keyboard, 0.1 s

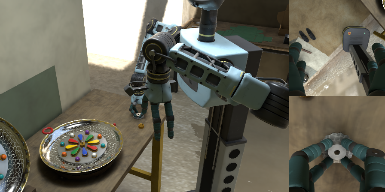R -25 901 1349, 0 100 0, -97 0 25, 12, tips 19 -14 131, 19 15 131, -19 14 131, -19 -15 131. L 39 462 655, 0 100 0, -27 0 96, 112, tips 19 66 131, 19 -66 131, -19 -66 131, -19 66 131. Base. Camera 919, 0 50 87, 100 -1 0

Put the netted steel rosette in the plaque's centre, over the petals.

R> x8 thumb 0 1 -1 index 0 -3 -2 middle 0 -3 -2 ring 0 3 -2
